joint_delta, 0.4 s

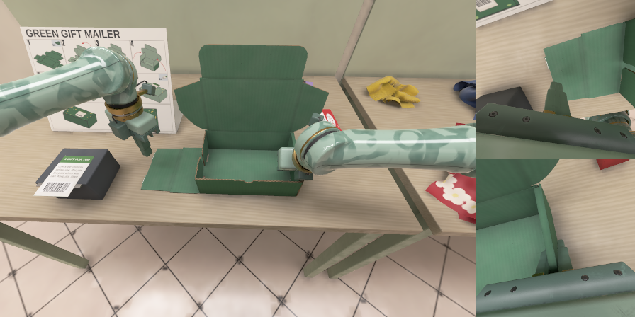R joints 97 38 -99 119 76 -94 117, 541 -137 805, 50 -1 -87, -2 -100 0, 10. L joints 96 46 -82 95 123 -116 59, 551 256 845, -4 2 -100, -47 -88 0, 0. Torso joints 201. Base. Camera 206 2 1229, 65 2 -76, 3 -100 0

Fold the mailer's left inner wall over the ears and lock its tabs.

R492498495496483500507499 L486536489478481536576501
